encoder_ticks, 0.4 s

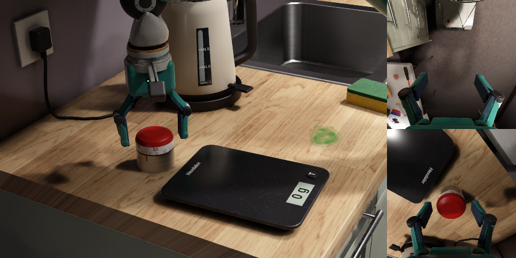R joints 55 26 69 -12 69 84, 329 -658 53, 0 0 -100, 69 -73 0, 83. L joints -39 33 82 -16 78 44, 437 -33 170, 0 0 -100, 0 100 0, 96. Torso joints 531. Camera 1077 -116 544, -75 -47 -46, -51 86 -3
2674,2347,2829,1912,2831,3006,83,1603,2426,2987,1869,2932,2552,96,531

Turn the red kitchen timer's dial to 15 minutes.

2672,2341,2828,1912,2838,3007,96,1604,2426,2987,1868,2931,2551,96,531
